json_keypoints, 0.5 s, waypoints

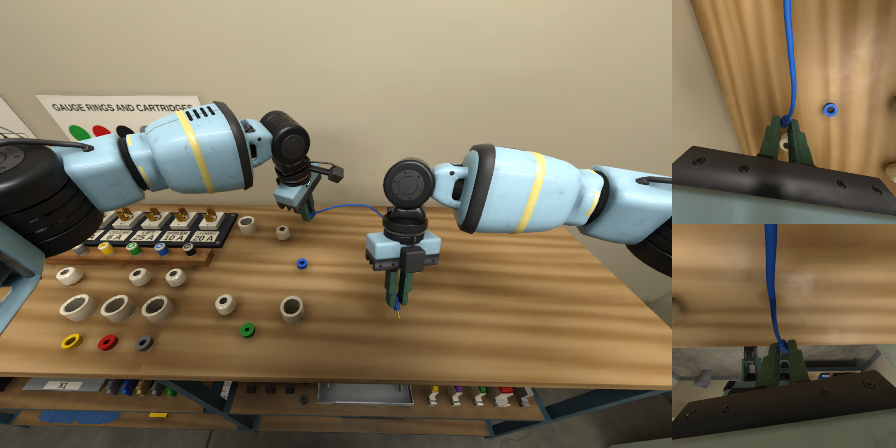R 412 -109 95, -38 0 -92, 18 -98 -8, 12. L 627 68 116, 21 -11 -97, -88 40 -24, 12. Base. Head 0 42. Camera 192 0 472, 74 0 -67, 0 -100 0
{"right": {"points": [458.2, -109.2, 206.2, 409.4, -93.2, 96.6, 415.2, -125.1, 94.2]}, "left": {"points": [601.6, 80.7, 232.7, 612.5, 74.6, 112.2, 641.2, 61.5, 119.9]}, "base": [0.0, 0.0, 0.000], "head": [0.001, 0.732]}

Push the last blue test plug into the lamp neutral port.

{"right": {"points": [439.2, -126.5, 229.0, 419.6, -109.4, 111.4, 425.0, -128.9, 109.4]}, "left": {"points": [555.9, 114.1, 239.0, 577.0, 88.7, 123.2, 596.6, 87.3, 128.9]}, "base": [0.0, 0.1, 0.000], "head": [0.000, 0.732]}
